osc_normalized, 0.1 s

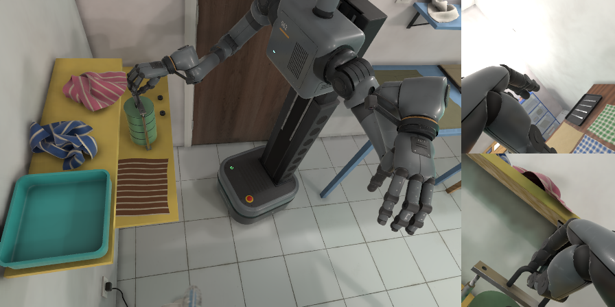R 639 -155 277, 63 2 -77, 77 5 63, 2, tips 17 37 123, 24 55 125, 6 55 124, -13 55 121. L 357 579 579, 36 35 -86, -61 -61 -50, 96, tips 17 13 122, 29 -106 123, 6 -107 125, -18 -107 121. Base. Camera 768 619 1026, -36 -45 -82, -88 45 14

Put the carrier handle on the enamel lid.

[-0.002, 0.002, -0.008, 0.000, 0.000, 0.000, 1.00, 0.000, 0.000, 0.000, 0.000, 0.000, 0.000, 0.000, 0.000, 0.000, 0.000, 0.000, 0.000, 0.000, 0.000, 0.000, 0.000, 0.000, 0.000, -1.00, 0.000, 0.000, 0.000, 0.000, 0.000, 0.000, 0.000, 0.000, 0.000, 0.000, 0.000, 0.000, 0.000, 0.000, 0.000]
